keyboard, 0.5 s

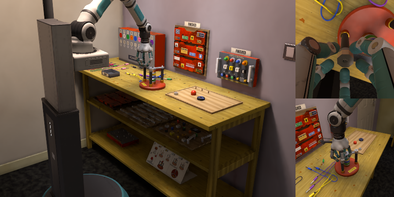R -16 549 2199, 0 100 0, 19 0 -98, 38, tips 0 -27 147, 25 -9 146, 16 22 146, -16 22 146, -26 -8 147. Base. Camera 704, 0 35 94, 100 -1 0

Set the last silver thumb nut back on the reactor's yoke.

> d1 r10 x1
